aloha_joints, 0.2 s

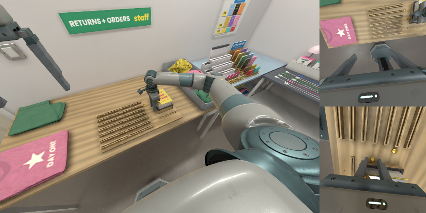R joints 68 41 -78 97 -107 89 -34, 616 -240 854, -1 0 -100, 100 -2 -1, 37. L joints 122 37 -85 112 -56 102 -100, 462 154 1279, 0 0 -100, 0 -100 0, 128. Torso joints 740. Base. Camera 126 -37 1463, 59 -31 -75, -46 -89 0
[2.135, 0.644, -1.475, 1.959, -0.979, 1.782, -1.740, 1.00, 1.181, 0.709, -1.362, 1.688, -1.866, 1.560, -0.596, 0.29, 0.740, 0.000, 0.000, 0.000]

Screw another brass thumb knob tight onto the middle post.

[2.135, 0.644, -1.475, 1.959, -0.979, 1.782, -1.740, 1.00, 1.175, 0.709, -1.364, 1.684, -1.874, 1.551, -0.599, 0.29, 0.740, 0.000, 0.000, 0.000]
